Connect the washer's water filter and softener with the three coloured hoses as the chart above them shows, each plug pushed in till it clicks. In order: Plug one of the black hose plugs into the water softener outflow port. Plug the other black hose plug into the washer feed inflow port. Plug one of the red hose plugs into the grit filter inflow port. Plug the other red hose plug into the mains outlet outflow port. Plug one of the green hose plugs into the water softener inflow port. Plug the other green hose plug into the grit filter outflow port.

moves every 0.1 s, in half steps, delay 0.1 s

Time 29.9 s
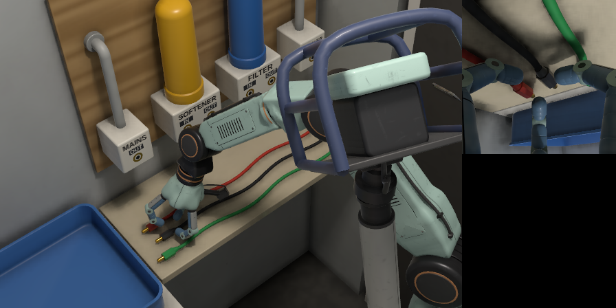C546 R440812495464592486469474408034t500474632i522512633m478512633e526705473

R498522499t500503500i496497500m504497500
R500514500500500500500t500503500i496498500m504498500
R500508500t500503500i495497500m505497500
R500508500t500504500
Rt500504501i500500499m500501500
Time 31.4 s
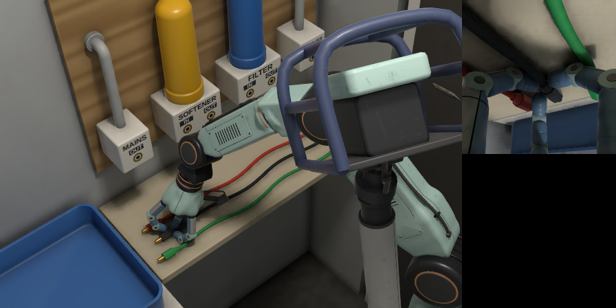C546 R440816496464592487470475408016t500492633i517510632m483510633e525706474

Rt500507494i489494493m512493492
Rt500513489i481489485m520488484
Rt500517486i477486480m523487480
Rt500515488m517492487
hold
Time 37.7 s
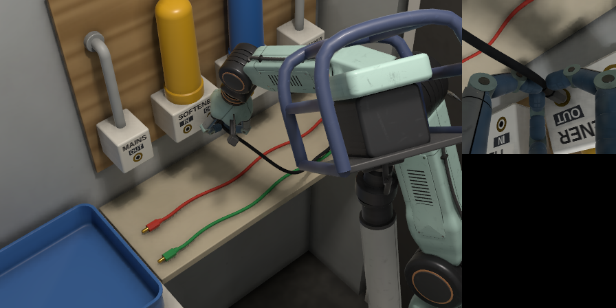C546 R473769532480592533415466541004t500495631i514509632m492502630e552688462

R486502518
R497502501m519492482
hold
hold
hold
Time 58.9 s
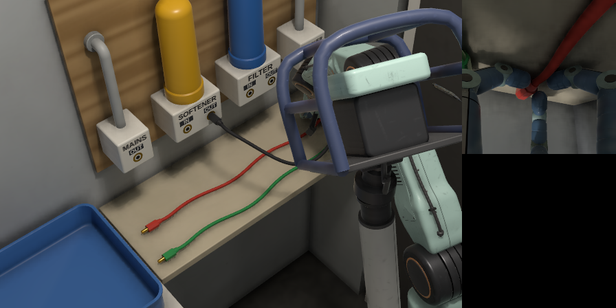C546 R538816589521588544436478574018t500482632i513509632m486509633e549708497

Ri497496500m499500499
R502508501i497496500
Ri497496500
Ri497497500
Ri496497500
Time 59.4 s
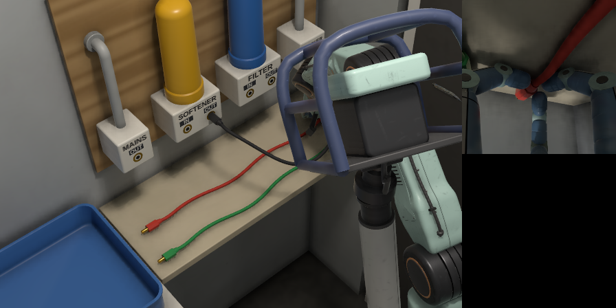C546 R538816589521588543436478574016t500481631i509506633m485509632e549709497

Ri496496500
Ri496496500
Ri496496499
Ri495496499
Rt500503500i495496495m505497497
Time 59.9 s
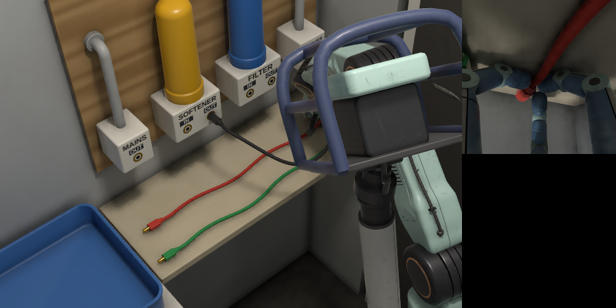C546 R538816589521588543436479574012t500481631i504504634m485509632e549709497

Rt500505499i492494492m508495495
Rt500503500i496496495m504497498
R500506500t500503500i495495495m502498499
R497500497500496500500t500504500i494495495m502498500
R491490489501492498500i493494494m502497499
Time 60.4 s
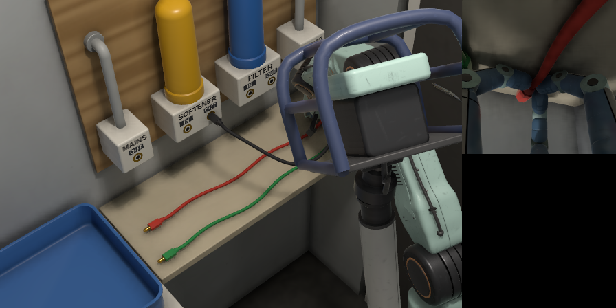C546 R538816589521588543436479574007t500483630i503503633m490507630e549708497

R484478478501486498500t500505499i492493493m504497498
R480466470501480498500t500506498i491493492m504496497
R477460465499474496500i490492491m505496497
R474458462499468496500t500507497i489492490m506495496
R471458459499466496500t500508496i488491489
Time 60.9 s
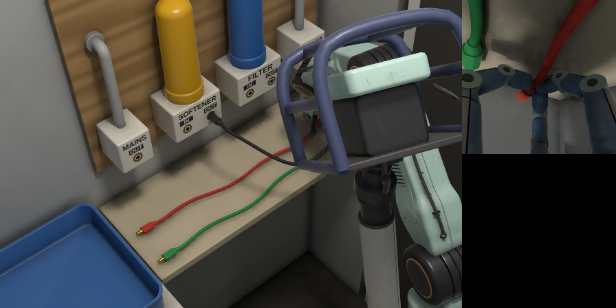C546 R533808582515587547423481560006t500484631i503504634m491507630e550700487

R475460460497466495500i487491488m507494494
R474460462497464495500t500509496m508494494
R474462462498464493500t500509495i486490487
R474466462498464493500t500510495i485490486m509493493
R476468465497464495500t500510494i484489485m510493492
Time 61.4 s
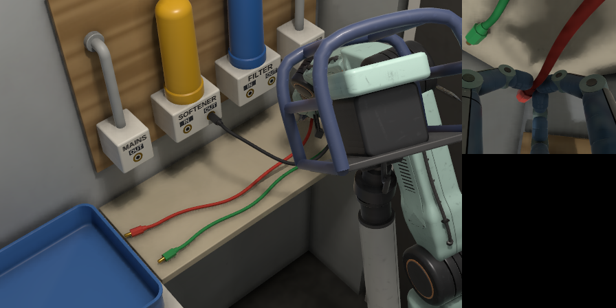C546 R525797571504587549406486531005t500484632i503503634m491507630e554692475

R476468465499464496500t500511494i484489484m510492491
R474466462499462496500i483489484m511492491
R474468462497462495500t500512493i483488483m512492490
R476470465497464495500i482488482m513491489
R473470466498464493500t500513492i481488481
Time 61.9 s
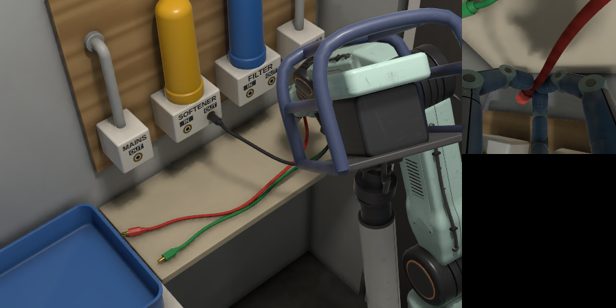C546 R518789561491587548400491497004t500485632i502503634m491506631e558687465

R472468464498464493500m514491488
R470468463497464495500
R468466462497462495500
R466466462499464496500
R462466461499464496500
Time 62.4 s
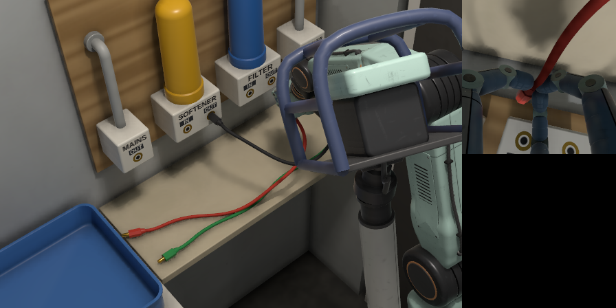C546 R509780551481589542407497464004t500485632i502503634m492506631e562685458

R461466464497468495500
R462468469497472495500
R468474475499478497500
R474476483499484497500t500513492
R484486491498490499500
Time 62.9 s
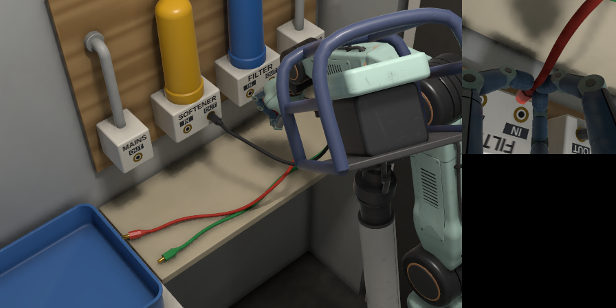C546 R500771542474590535419500441004t500485632i502503634m492506631e564684455

R493494496
hold
R500500500
hold
R499500504500502500500
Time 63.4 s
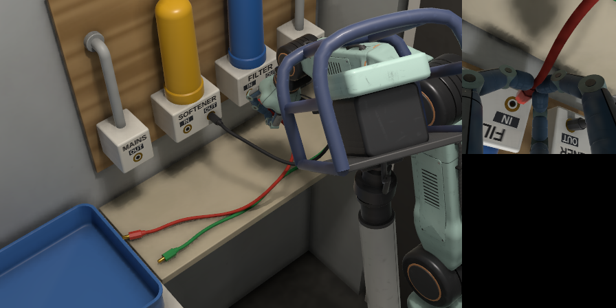C546 R498770541473590534421500439004t500485632i502503634m492506631e564684455

R498498506500506500500
R495496509499508497500
R493496510499508497500
R491498510
R493500508500502500500
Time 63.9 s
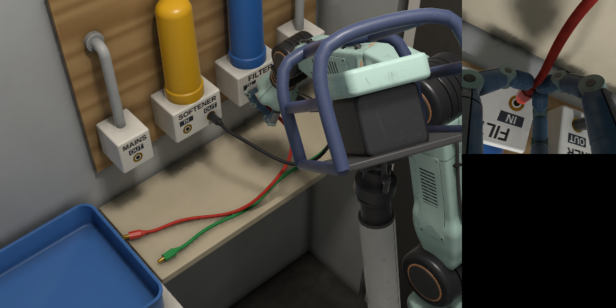C546 R497769543476591535418500443004t500485632i502503634m492506631e562684457

R493500508
R493500508
R494500506
R496500507
R496500505m514490488
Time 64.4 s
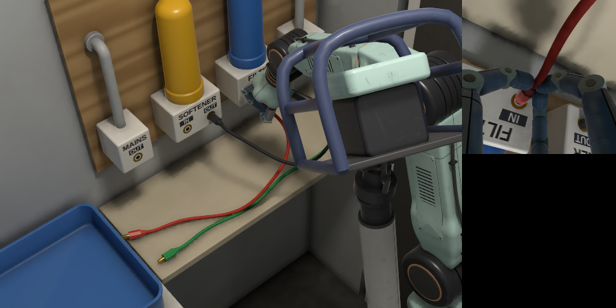C546 R495769545476591535417500444004t500485632i502503634m492506631e561685459

hold
Rt500515490i479486477m516489485
Rt500517488i477485474m518488482
Rt500519487i475484471m520487480
R496500505500498500500
R493500508500494500500
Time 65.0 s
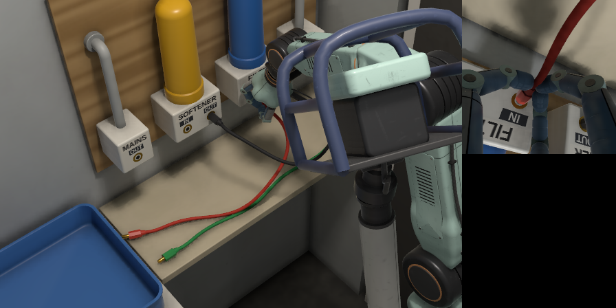C546 R495769546476590535418500443003t500485632i502503634m492506631e560685459

R493500510500490500500
R492500512500490500500
R492498512500492500500
R489500513
R487500515
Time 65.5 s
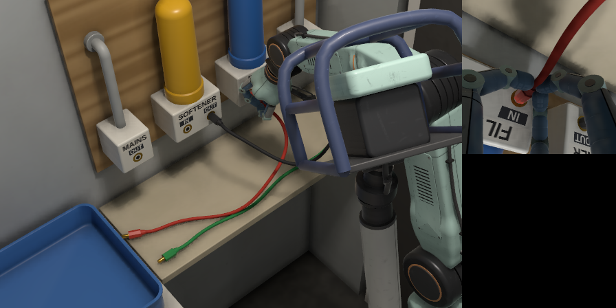C546 R494769547474591533422500438003t500486632i502503634m492506631e559686461

R484500516
R486502517
R497502501500500500500
R497502501
hold
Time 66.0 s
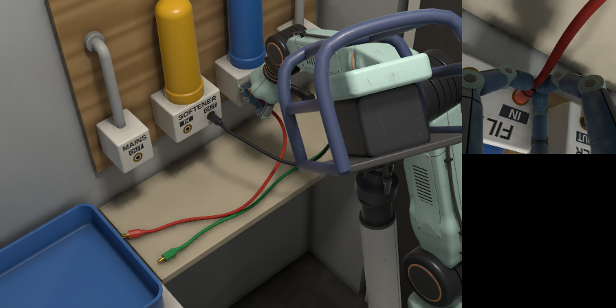C546 R493769548474591533421500438003t500486632i502503634m492506631e559686461

hold
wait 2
R500502500
R501502496
R502502494
hold
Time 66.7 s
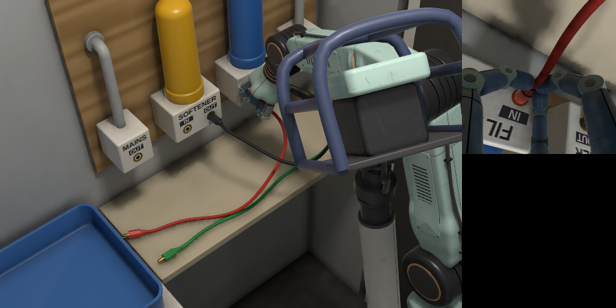C546 R493769548474591533422500438003t500486632i502503634m492506631e559686461

hold
R501500498t500518487i476485472
R500500500t500511492i486490482m512492487
Rt500497499i507503495m495501497
R501498498t500485502i523512500m483508501
R504494495t500482504i526512500m482509503
R506488494t500485503i522510501
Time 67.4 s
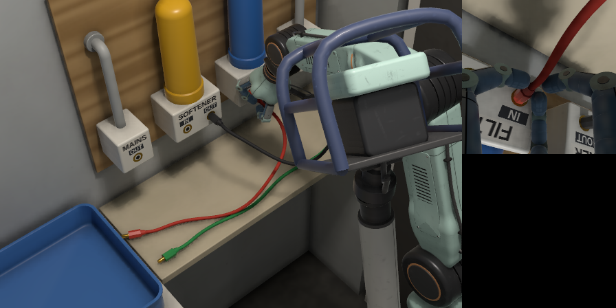C546 R494769547474591533422500438033t500473633i519512633m479512632e560686460

R504476495t500495501i509504500
R502466492i502501500
R492458479t500502499
R478454464i499500500
R455460444t500501499
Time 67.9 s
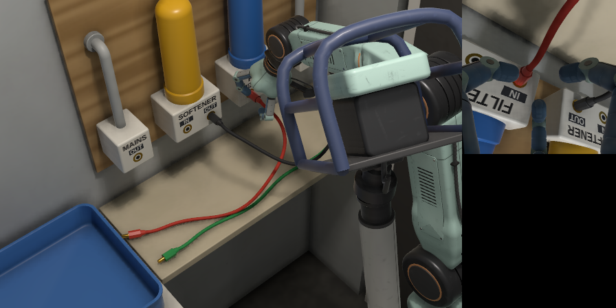C546 R492759542474591533422500438047t500469633i528516632m473515633e562684456

R436476425
R424496415
R421512414499498502500
R418526417495496503500
R419540419492496506500
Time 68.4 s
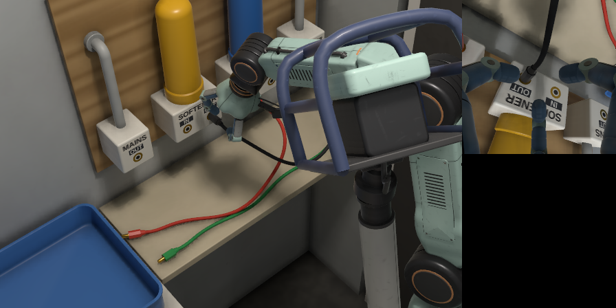C546 R472759520473591533422500437046t500469633i527516632m473515633e561684455

R419554426489496507500
R421566431487494508500
R426576443487494508500
R430586450484494510500
R433596462484494510500
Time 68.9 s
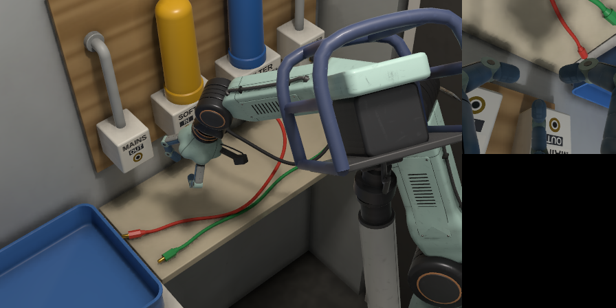C546 R451777503466592521425488435046t500469633i527516632m473515633e547689460

R436600471486494510500
R435598481487494508500
R433594487487494508500
R433580491489496507500
R439558495494496506500
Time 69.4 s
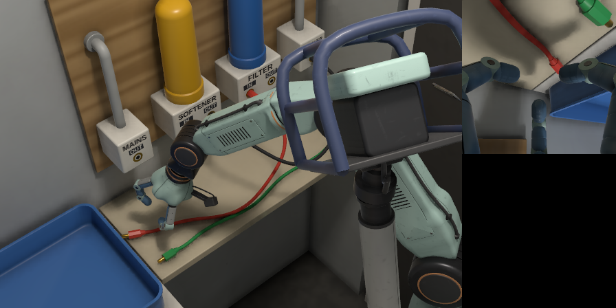C546 R432802496460591509430475433046t500469633i527516632m473515633e528701466

R447534494496498505500
R458518493497498503500
R476508496
R494502500499500502500
hold
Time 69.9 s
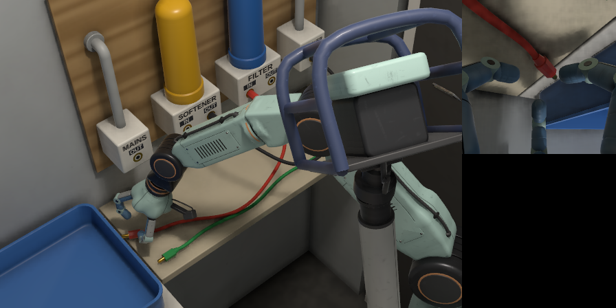C546 R423807495458590506431472433046t500469633i527516632m473515633e521707468

hold
R499510502500494500500t500503499i496498500m505497499
R497522503500488500500
R497530503500490500500t500503500i496497500m505497500
R499532504500492500500t500506500i496497500m504498500
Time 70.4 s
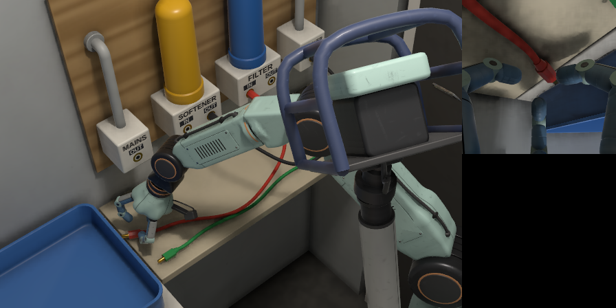C546 R422811495457590504435472429038t500472632i524514632m478513632e519709469

R499528502i496498500m504498500
R499520502t500504500i496498500m504498500
R500514500t500503500i496498500m504497500
R500510500t500503500i496498500m504497500
R499510497t500503501i496498500m504497500
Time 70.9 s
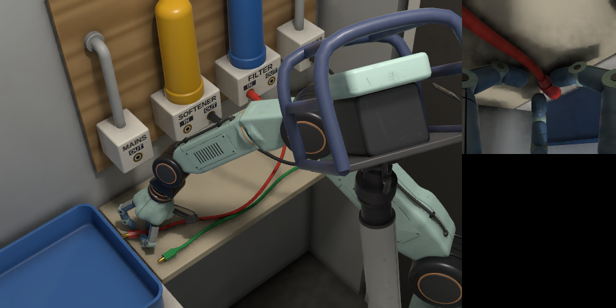C546 R423815496457590503437473428025t500479632i518511632m483509633e517711470

R499510497t500504501i498499500m504498500
Rt500504501i501500500m500501500
R499510497t500504500
R497510497t500504500
R497510497t500504500
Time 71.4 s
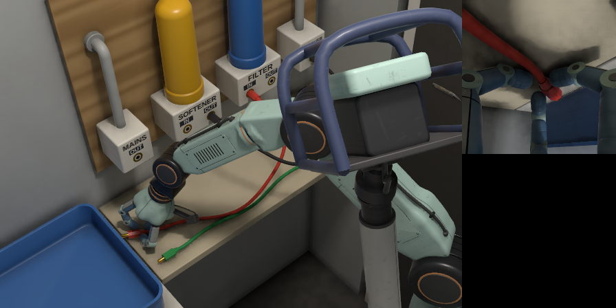C546 R423815496458591504437473427021t500484632i518510633m484509633e517711470

R497510497t500504501
Rt500504501
Rt500504501
Rt500504500
Rt500504500
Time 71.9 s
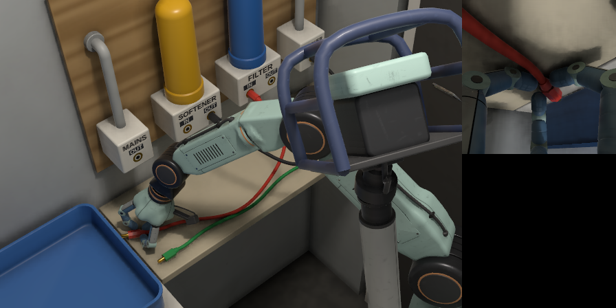C546 R423816496458591503437473427016t500491632i518510632m484509633e517711470

R499508497t500504500
Rt500505496i491495495m510494494
Rt500511491i482490488m519489486
Rt500516486i476486480m524487479
Ri477486481m520491483
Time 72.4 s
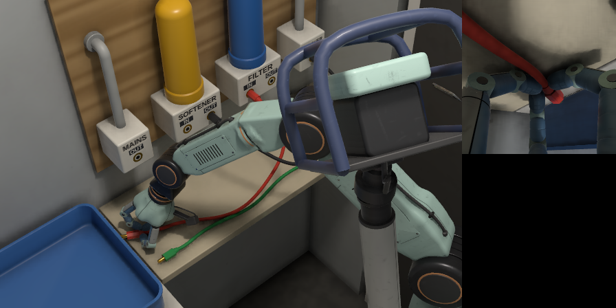C546 R422816496457590503437473428005t500496630i515510631m491503628e517711470

Rm518492485
Rt500514489i478485482m518492484
Rm519492484
hold
R500500500t500515488
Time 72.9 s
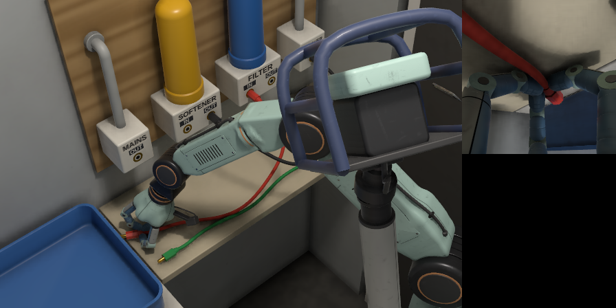C546 R422816496457590503437472428004t500497630i514511631m491502629e517711470

R502488501m519492483
R504474501t500514489i479485483m518492485
R508454502t500510492i483487487m514495489
R512438502
R516428497498506499500t500511492i483487487
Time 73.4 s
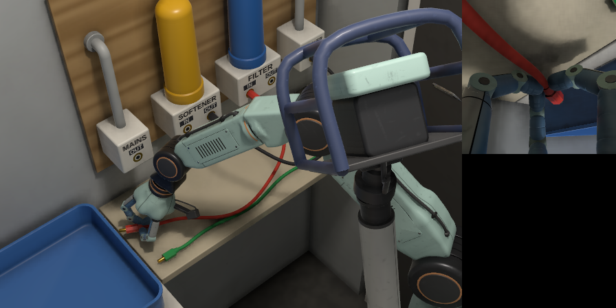C546 R424807496457590503437472428004t500497630i514511631m491502630e521707469

R516428490497514501500
R514438488497524501500
R514450490496534501500t500512491i482487486m515494488
R514460490494536500500t500513489i479486483m517493485
R514464490496536501500t500515488i478484481m519492483
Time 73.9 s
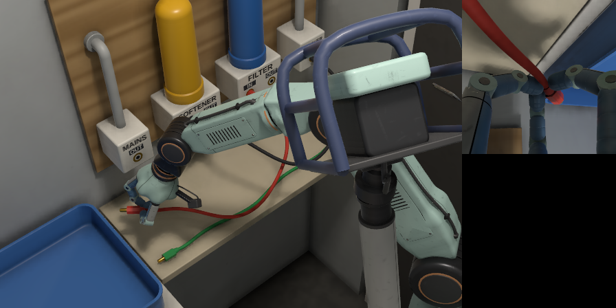C546 R428791493458590510422469446004t500497631i514511631m491503630e530698464

R514466490496536501500t500516487i477484480m520491482
R514468488496536501500
R514470488494536498500
R514470490496536501500t500514488i478484481m519491483
R516472490496538501500t500513490i480485484m517492486
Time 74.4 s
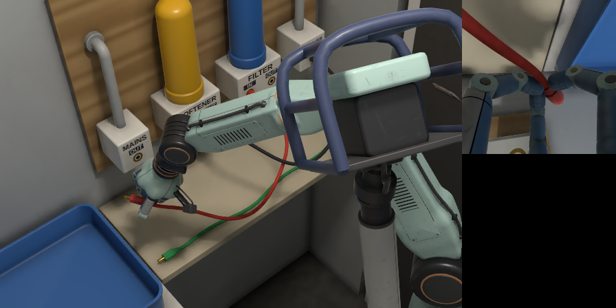C546 R433783491462590520409467477004t500497631i514511632m492503630e535694460

R518472491496536501500t500511492i482487487m514494489
R518468491496536501500m514494488
R519468493494536500500
R518468502494536500500t500512491
R518470508496536499500
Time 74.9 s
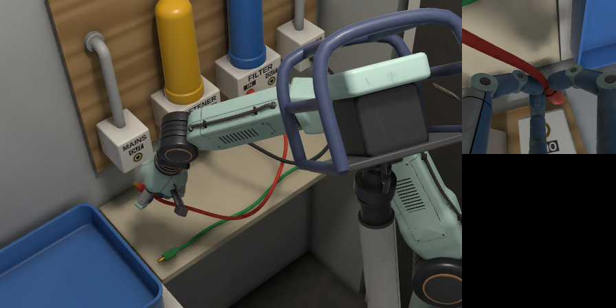C546 R438774490469591527407465511004t500497631i514511632m492503631e539692458

R511478518496530499500
R503486524498524499500
R498492525498518499500
R496496520498512499500
R496498511500506500500
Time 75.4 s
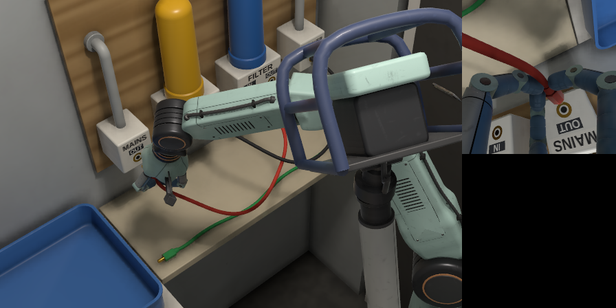C546 R439770495476592531411466531004t500497631i514511632m492503631e537693458

hold
hold
R498496506
R495494509498498499500
R493494510496496499500
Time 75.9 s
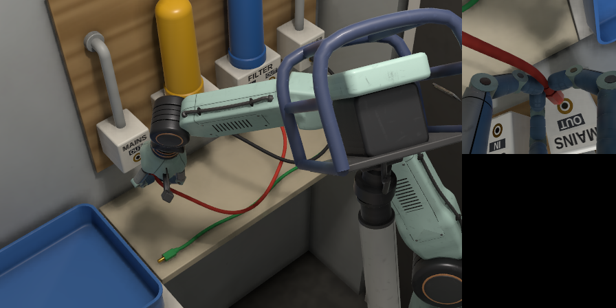C546 R439770496476592531411466531004t500497631i514511632m492503631e536693459

R493496510497496497500
R495498509
R495500509
R493498508
R494500506
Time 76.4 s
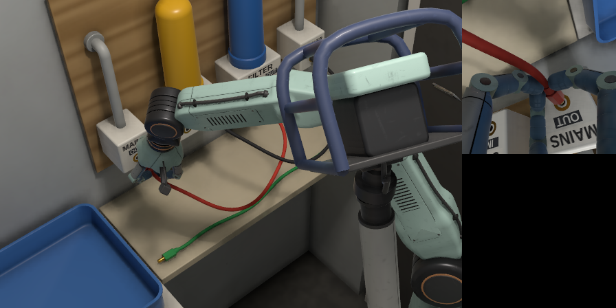C546 R437769499477593529410468530004t500497631i514511632m492503631e534695460

R494502506
R496500507
R496500505
Rt500513490i481486485m516493487
Rt500514488i479485482m518492484
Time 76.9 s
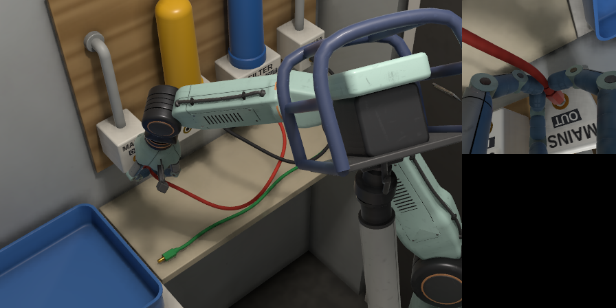C546 R436769500477593529410468530004t500497631i514511632m491503631e533696460

Rt500516487i477484480m520491482
Rt500517485i476483478m520490480
R496498505501502503500
R493498508505504504500i476483479
R493498510507506504500
R493500510507506504500
R493498510
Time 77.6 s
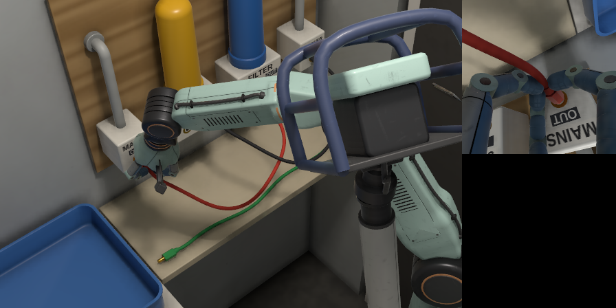C546 R435769501475591533412465532004t500497631i514511632m492503631e533696460

R491498514501502503500
R491498516
R488498517
R488500519
R488500519
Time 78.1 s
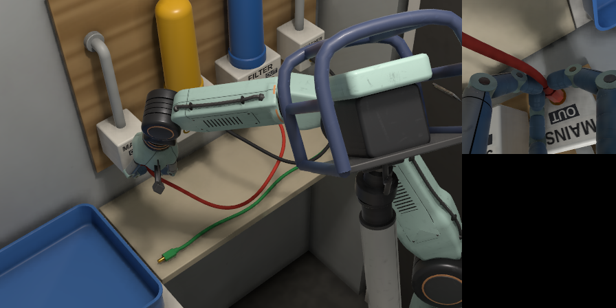C546 R434769502475591534412464532004t500496631i515510632m492502630e532696461

R487500521
R497502503500500500500
R499502502
hold
R496502505500502500500
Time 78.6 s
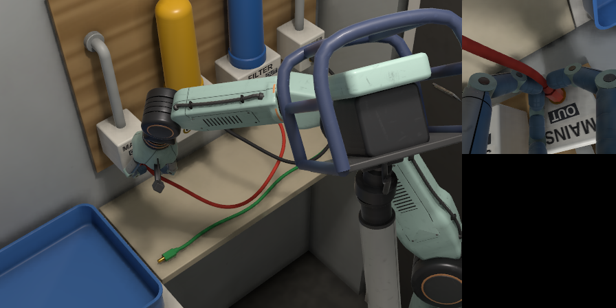C546 R434769503474591533412463532004t500496631i515509632m492502631e532696461

hold
hold
R500502500
R503502497
R503500497
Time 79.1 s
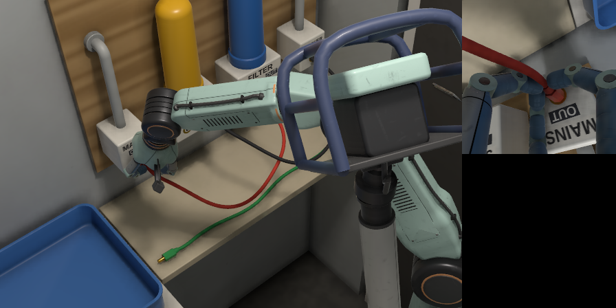C546 R434769502474591534413463532004t500497631i515510632m492503631e533696460

Rt500514489i479486483m517493485
Rt500512491i481488486m515494488
Rt500514489i479486483m517492485
Ri478486482m517492484
R500500500t500505493i485490488m510496490
Rt500487500i500498497m494505499
R500500500t500476502i511505500m483512502
R503498499t500478502i513507501m482513503
R503492497t500480501i512507501m483513503
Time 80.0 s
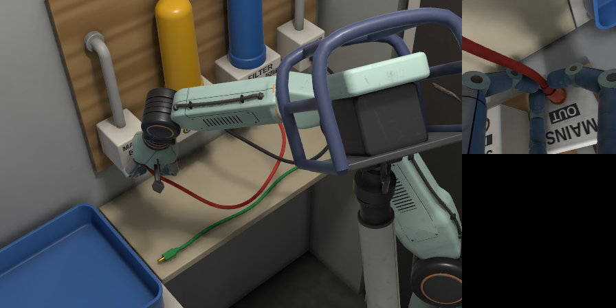C546 R434769502475591534413464532025t500480633i520511632m484507631e533696460

R503488499t500491500i505503500m487510501
R503478497t500497500i501501500m491508501
R504466495m493507501
R509456499500498500500
R518450502500494500500
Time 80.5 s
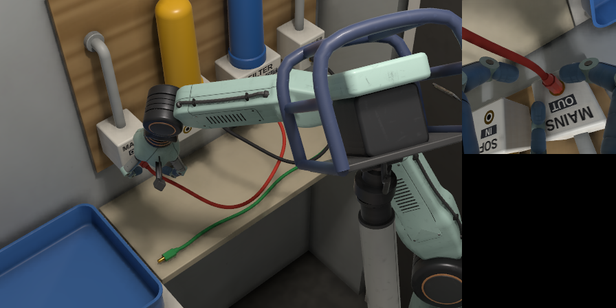C546 R436763501474591534413463532050t500469633i528516632m470517632e536694459

R539448508500486500500m499503501
R558452516501474498500m503498500
R574470524503466499500m505496500
R581496530503460499500m505495500
R571528529503458499500
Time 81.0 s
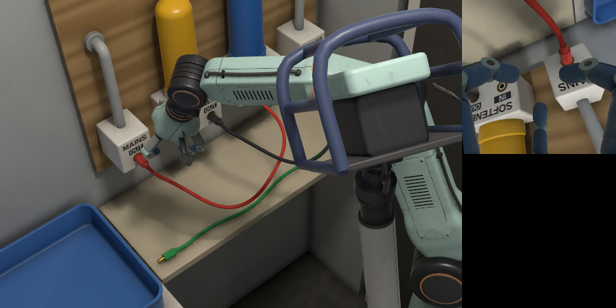C546 R450752505468590529408463512049t500469633i527516632m471518633e553686457

R553554525503458499500
R532570517503458499500
R518574508503456499500
R504574501503456497500
R497576497503456497500
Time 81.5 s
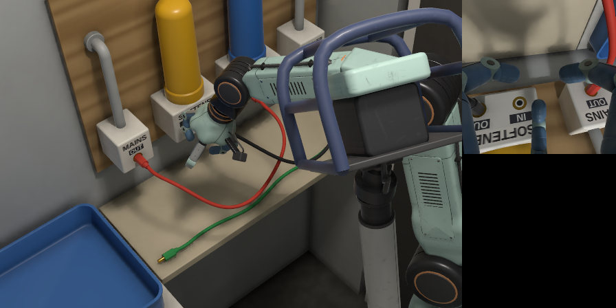C546 R460769509459590516411464473047t500469633i527516632m473515633e556686458

R490574491503456499500
R486574485503456499500
R481570479503458499500
R478568472502456501500
R473566466502456501500
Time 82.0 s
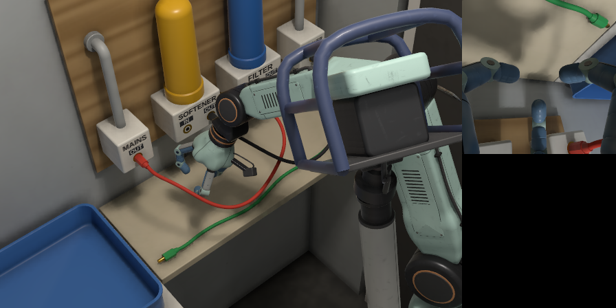C546 R456789505457590501428466439047t500469633i527516632m473515633e546691465

R469564459503456499500
R465558447503456499500
R465548440502460501500
R469536440502466501500
R474524443502474501500
